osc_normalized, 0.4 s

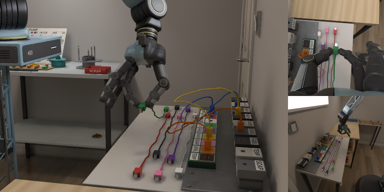R 625 -316 160, 2 -51 -86, -100 0 -2, 13, tips 0 -21 176, 30 99 175, 0 16 178, -30 99 175. Base. Camera 799 -1277 394, -17 96 -22, 98 17 0

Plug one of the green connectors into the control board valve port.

[0.242, 0.155, 0.372, 0.353, -0.004, -0.002, 0.99, 0.000, 0.021, -0.008, 0.000, -0.009, 0.005, 0.000, -0.033, -0.014, 0.000, -0.006, 0.003, 0.000, 0.000, 0.000]
